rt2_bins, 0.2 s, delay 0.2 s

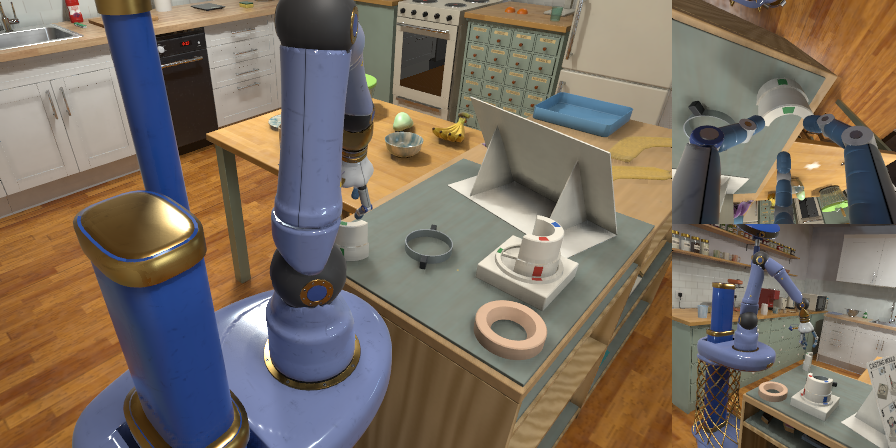R 366 210 162, 19 23 -95, 14 96 26, 50, tips 0 -33 147, 29 17 147, -29 16 147. Base. Camera -309 -431 716, 59 60 -55, 71 -71 -1

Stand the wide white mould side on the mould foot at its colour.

0 127 129 124 128 129 127 165 128 128 128 128 128 128 128 128 128 128 128 128
